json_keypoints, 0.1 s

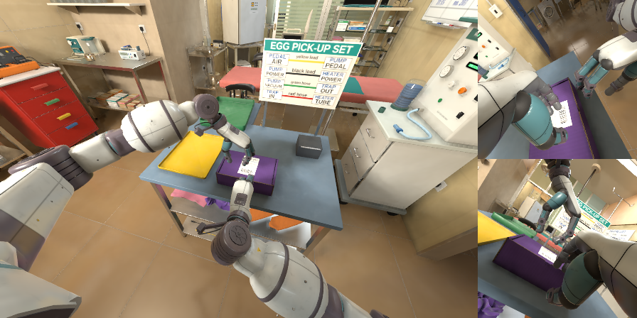R 558 106 86, 60 0 -80, 80 0 60, 46, tips 21 25 153, 30 91 155, 6 93 155. L 666 167 148, 0 2 -100, -17 99 2, 40, tips 21 -27 153, 30 -88 155, 6 -87 154. Base. Head 16 44. Camera 189 22 636, 69 20 -69, 28 -96 0
{"right": {"points": [485.9, 105.8, 181.8, 531.8, 105.5, 66.0, 584.6, 105.6, 106.0], "thumb": [21.3, 25.3, 153.4], "index": [30.1, 91.1, 154.9], "middle": [5.8, 92.8, 154.6]}, "left": {"points": [666.8, 164.6, 268.4, 661.2, 196.3, 148.9, 671.3, 136.9, 147.9], "thumb": [21.3, -27.0, 153.4], "index": [29.9, -88.3, 154.6], "middle": [6.0, -87.1, 154.2]}, "base": [0.0, 0.0, 0.000], "head": [0.281, 0.768]}

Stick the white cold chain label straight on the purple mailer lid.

{"right": {"points": [489.8, 76.1, 208.7, 526.6, 75.8, 89.1, 585.3, 75.8, 127.9], "thumb": [21.4, 22.8, 153.4], "index": [30.1, 92.9, 154.9], "middle": [5.8, 93.5, 154.2]}, "left": {"points": [674.3, 212.0, 284.1, 667.2, 248.3, 164.8, 678.9, 179.7, 163.5], "thumb": [21.4, -22.7, 153.3], "index": [29.9, -93.1, 154.9], "middle": [6.0, -93.1, 154.6]}, "base": [0.0, 0.1, 0.000]}
